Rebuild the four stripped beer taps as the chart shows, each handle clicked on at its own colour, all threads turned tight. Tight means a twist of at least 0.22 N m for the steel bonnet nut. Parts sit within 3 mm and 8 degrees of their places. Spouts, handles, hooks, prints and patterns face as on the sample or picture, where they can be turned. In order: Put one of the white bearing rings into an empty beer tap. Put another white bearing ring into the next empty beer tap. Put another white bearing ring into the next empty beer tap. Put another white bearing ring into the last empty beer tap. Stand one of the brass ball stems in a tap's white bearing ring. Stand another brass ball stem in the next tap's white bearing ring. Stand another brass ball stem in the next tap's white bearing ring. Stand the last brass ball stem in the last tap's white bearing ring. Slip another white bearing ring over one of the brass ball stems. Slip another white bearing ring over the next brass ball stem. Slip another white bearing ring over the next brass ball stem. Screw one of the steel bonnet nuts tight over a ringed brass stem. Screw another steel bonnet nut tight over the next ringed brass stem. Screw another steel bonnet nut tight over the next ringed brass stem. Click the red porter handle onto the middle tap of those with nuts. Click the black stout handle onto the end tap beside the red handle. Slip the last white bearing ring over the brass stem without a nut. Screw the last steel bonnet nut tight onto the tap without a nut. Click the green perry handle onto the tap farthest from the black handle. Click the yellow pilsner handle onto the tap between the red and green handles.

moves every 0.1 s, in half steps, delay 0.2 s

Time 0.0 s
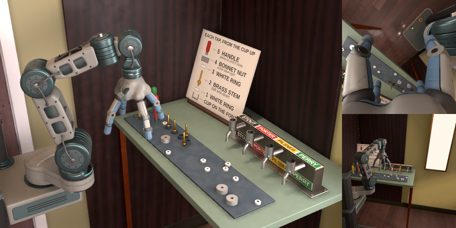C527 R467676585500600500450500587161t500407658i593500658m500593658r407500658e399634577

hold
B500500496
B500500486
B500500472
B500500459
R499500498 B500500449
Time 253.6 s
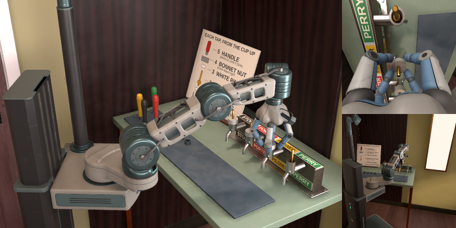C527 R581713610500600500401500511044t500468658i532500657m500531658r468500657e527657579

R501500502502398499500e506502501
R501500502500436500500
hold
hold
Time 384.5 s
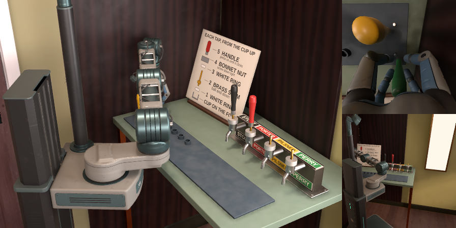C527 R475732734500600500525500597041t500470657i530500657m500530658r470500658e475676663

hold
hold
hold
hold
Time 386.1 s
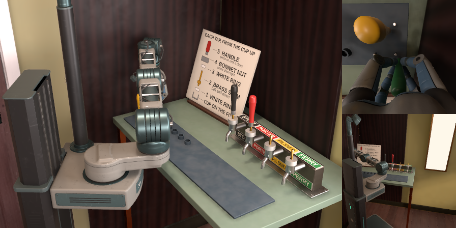C527 R475732734500600500525500597015t500483658i517500658m500517659r483500658e475676663

R500500500t500518489i473500482m500471481r528500481
Rm500472482r527500482
Rt500517490i474500483
R500500500
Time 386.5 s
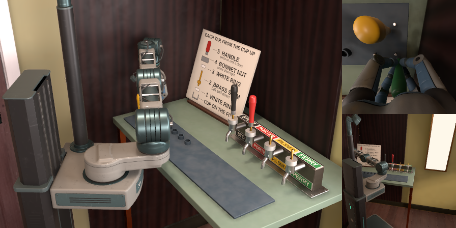C527 R475732734500600500525500597011t500485656i515500656m500515657r485500657e475676663

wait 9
R500486500
R502470499
R503448495
R510430487
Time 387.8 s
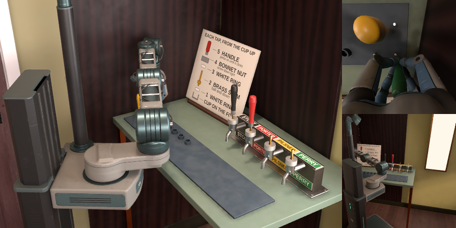C527 R475730734500600500525500597011t500485656i515500656m500515657r485500657e475673663

R522418470
R535418454
R546426439
R551438430
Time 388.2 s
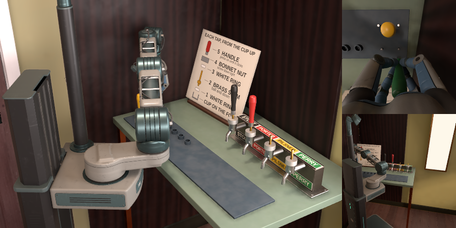C527 R478717731500600500525500597011t500485656i515500656m500515657r485500657e476661660

R555448425
R557454421
R558462419
R559466417
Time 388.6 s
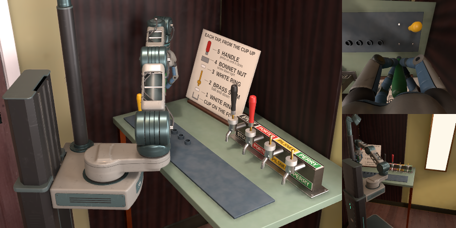C527 R489703716500600500525500597011t500485656i515500656m500515657r485500657e482648646

R559470417
R557472415
R559476414
R559478414
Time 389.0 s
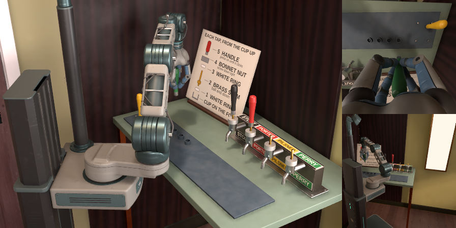C527 R501695699500600500525500597011t500485656i515500656m500515657r485500657e487640629

R559480414
R559480414
R560482413
R560484413
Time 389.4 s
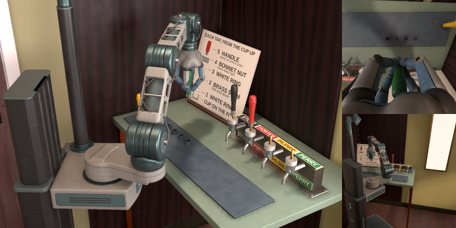C527 R516690678500600500525500597011t500485656i515500656m500515657r485500657e490634609

R560486413
R559486411
R560486413e508496450
R560488413t500516491m500472481
